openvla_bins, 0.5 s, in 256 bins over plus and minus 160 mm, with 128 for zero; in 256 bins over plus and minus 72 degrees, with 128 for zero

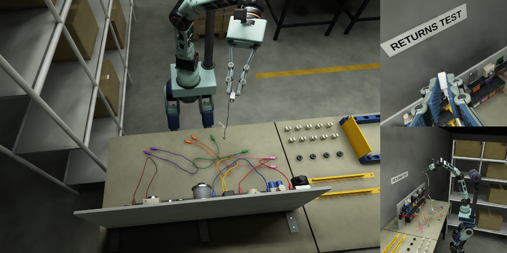R 123 -108 627, -19 98 7, -97 -20 16, 13. Base. Camera 1164, -3 -53 -85

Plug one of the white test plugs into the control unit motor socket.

19 136 123 126 142 154 0 128 128 128
